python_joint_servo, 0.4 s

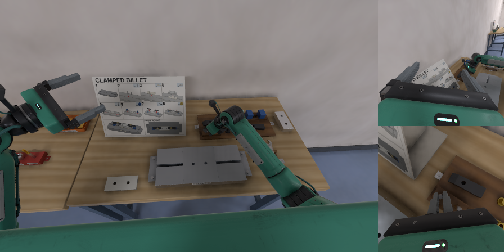R joints 21 21 -29 102 -146 79 -9, 605 -130 898, 37 34 -86, 67 -74 0, 11. L joints 3 35 18 137 -96 57 -41, 489 252 1254, 67 -73 -7, -70 -61 -36, 110. Torso joints 761. Base. Head -4 52. Camera 129 -4 1545, 61 -4 -79, -7 -100 0
right.servo_j([0.363, 0.367, -0.500, 1.778, -2.547, 1.380, -0.156])
right.gripper.move(0.011)
left.servo_j([0.054, 0.614, 0.312, 2.394, -1.678, 0.997, -0.713])
left.gripper.move(0.110)
torso.move(0.761)
base.move(0.000, 0.000, 0.000)
head.move(-0.069, 0.907)

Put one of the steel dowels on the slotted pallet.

right.servo_j([0.380, 0.379, -0.485, 1.877, -2.518, 1.480, -0.131])
right.gripper.move(0.000)
left.servo_j([0.054, 0.615, 0.312, 2.395, -1.678, 0.997, -0.712])
head.move(-0.066, 0.907)
